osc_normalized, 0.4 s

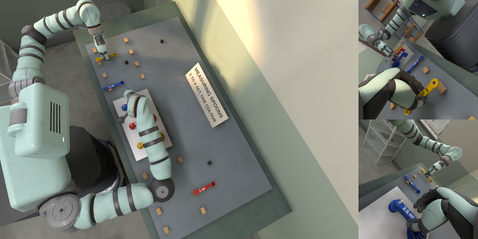R 483 94 76, 0 4 -100, -4 100 4, 25, tips 12 20 105, 17 58 106, 3 58 105. L 453 372 49, 0 0 -100, 0 100 0, 9, tips 12 -28 105, 18 -49 105, 3 -50 105. Base. Camera 478 -265 898, 19 24 -95, 90 -42 8

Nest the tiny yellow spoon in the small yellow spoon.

[0.128, -0.439, 0.109, -0.005, -0.001, -0.007, 0.36, 0.000, 0.000, 0.000, 0.000, 0.000, 0.000, 0.000, 0.000, 0.000, 0.020, -0.322, 0.315, 0.000, 0.000, 0.000, 1.00, 0.000, 0.000, 0.000, 0.000, 0.000, 0.000, 0.000, 0.000, 0.000, 0.000, 0.000, 0.000]
